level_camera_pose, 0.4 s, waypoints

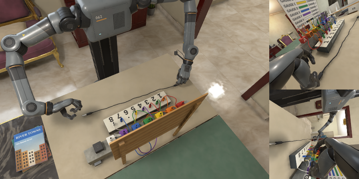R -268 867 371, 65 70 -29, 58 -21 79, 12, tips 17 26 107, 26 66 109, 6 44 75, -13 40 67. L 325 999 672, -18 98 -9, 10 11 99, 13, tips 17 -26 107, 26 -67 109, 6 -44 75, -13 -40 66. Base. Camera 1896, 3 86 52, 100 -3 0
R433717343565570471558479579012t500500500i500500500m500500500r500500500 L581750418482598491510511599013t500500500i500500500m500500500r500500500 B500500500

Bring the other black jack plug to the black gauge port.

R438725348553583480548490587013t500500501 L580746418499600499549501587013t500501500i500499500
